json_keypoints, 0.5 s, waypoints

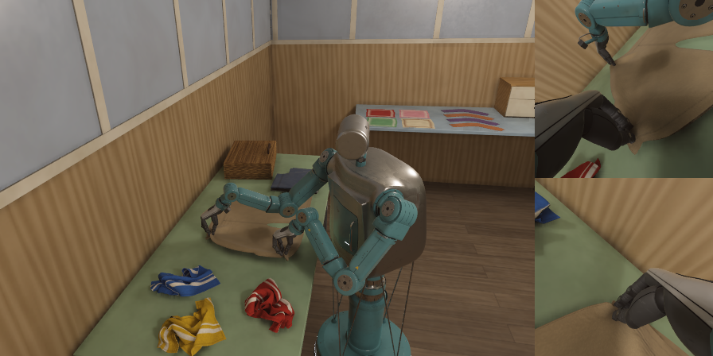R 636 -355 42, 5 11 -99, 90 -44 0, 0, tips 15 36 125, 22 49 125, 5 50 124. L 383 -72 60, 0 0 -100, -78 62 0, 0, tips 14 -36 125, 21 -49 125, 4 -51 126. Base. Camera 847 1196 1040, -28 -86 -43, -95 32 -3
{"right": {"points": [630.2, -367.3, 161.0, 627.0, -350.3, 41.8, 645.0, -359.0, 41.7], "thumb": [14.8, 35.9, 124.7], "index": [21.8, 49.2, 125.3], "middle": [5.4, 49.5, 123.9]}, "left": {"points": [382.5, -71.9, 179.8, 374.8, -65.4, 59.8, 390.5, -77.8, 59.8], "thumb": [14.2, -35.8, 124.9], "index": [21.0, -49.0, 125.2], "middle": [4.3, -50.6, 125.6]}, "base": [0.0, 0.0, 0.000]}

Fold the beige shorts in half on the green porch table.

{"right": {"points": [612.1, -403.8, 194.5, 619.4, -364.4, 80.9, 637.3, -373.1, 80.8], "thumb": [19.9, 75.8, 103.7], "index": [17.3, 23.2, 110.6], "middle": [5.0, 39.6, 118.1]}, "left": {"points": [369.6, -89.9, 236.8, 366.4, -78.4, 117.0, 380.9, -92.1, 117.0], "thumb": [20.3, -76.4, 103.5], "index": [18.0, -23.9, 111.1], "middle": [5.1, -36.8, 117.6]}}
